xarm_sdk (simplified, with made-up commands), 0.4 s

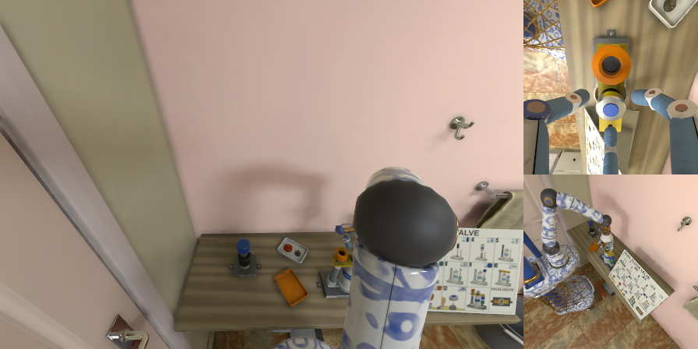R 417 -178 202, -1 0 -100, 87 -49 0, 58, tips 0 -38 146, 32 19 146, -32 18 147. Base. Camera 29 150 775, 83 -1 -55, -2 -100 0
arm.set_servo_cartesian([416.7, -177.8, 201.7, -179.7, 0.3, 60.7])
arm.set_gripper_position(349)
arm.move_thumb(0.0, -37.6, 146.5)
arm.move_index(31.9, 18.6, 146.3)
arm.move_middle(-32.1, 18.4, 146.7)
base.move(0.0, 0.0, 0.0)

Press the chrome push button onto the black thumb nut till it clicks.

arm.set_servo_cartesian([398.2, -170.5, 262.3, -179.7, 0.3, 60.8])
arm.set_gripper_position(450)
arm.move_thumb(0.0, -45.7, 146.6)
arm.move_index(39.6, 22.6, 146.2)
arm.move_middle(-39.4, 23.1, 146.7)
base.move(0.0, 0.2, 0.0)
